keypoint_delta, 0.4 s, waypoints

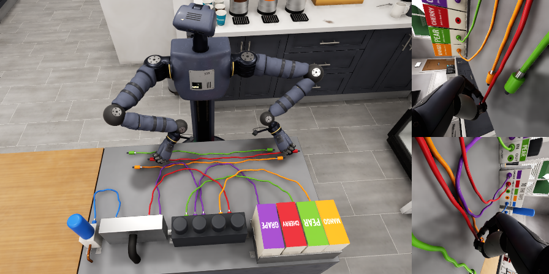R -274 1158 766, -71 69 11, -2 14 -99, 0, tips 16 38 124, 17 57 125, 6 44 68, -10 42 60, -21 40 55. L 422 1158 808, 71 71 6, -6 -3 100, 0, tips 16 -38 124, 16 -57 125, 6 -44 68, -10 -41 60, -21 -41 55. Base. Camera 2052, -1 79 62, 100 2 0

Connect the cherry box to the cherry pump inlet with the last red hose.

R500498500501501500501501500t501517493i502484493m500500498r499501497l500501499 L501498499500499505500500496t502482493i503517493m500500499r499499498l500500499 B500500500
